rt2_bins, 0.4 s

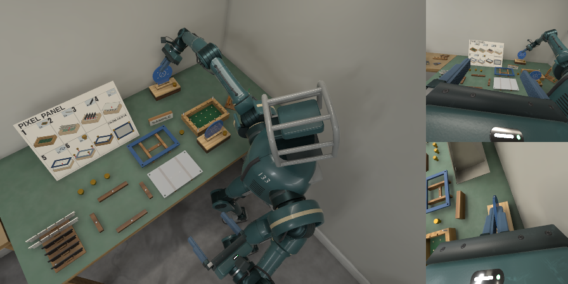R 379 -702 167, 67 24 -71, 33 -94 0, 4. L 356 198 394, 42 -90 -7, -90 -41 -13, 110. Base. Camera 448 367 1157, -19 -50 -85, -97 24 8

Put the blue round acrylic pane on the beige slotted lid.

0 127 128 121 128 128 128 255 128 128 128 128 128 128 0 128 128 128
